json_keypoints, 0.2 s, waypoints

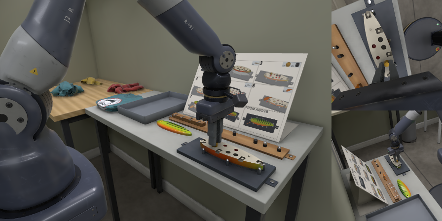R 472 -148 58, 1 0 -100, -100 0 -1, 15. Base. Camera 40 -438 332, 62 71 -33, 74 -67 -6
{"arm": {"points": [471.4, -148.0, 178.0, 489.6, -147.9, 58.1, 454.6, -147.9, 57.9]}, "base": [0.0, 0.0, 0.000]}

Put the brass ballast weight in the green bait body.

{"arm": {"points": [470.9, -147.8, 172.5, 487.8, -147.7, 52.6, 455.7, -147.7, 52.4]}}
